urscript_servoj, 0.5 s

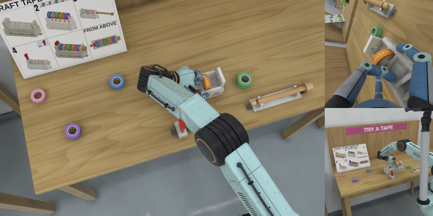R joints -19 60 59 -55 84 -49, 608 8 96, 2 -83 -56, 0 56 -83, 73, tips 0 29 103, 46 26 147, -45 25 146. Torso joints 292. Base. Camera 173 313 1189, 32 -11 -94, -29 -96 1
servoj([-0.3317, 1.0549, 1.0381, -0.9543, 1.4626, -0.8619])
rq_move(124)
set_thumb([0.000, 0.029, 0.103])
set_index([0.046, 0.026, 0.147])
set_middle([-0.045, 0.025, 0.146])
set_torso([0.292])
set_base([0.000, 0.000, 0.0000])

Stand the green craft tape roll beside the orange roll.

servoj([-0.3300, 0.8844, 1.2151, -0.9772, 1.3892, -0.6484])
rq_move(126)
set_thumb([0.000, 0.029, 0.102])
set_index([0.044, 0.026, 0.147])
set_middle([-0.045, 0.026, 0.147])
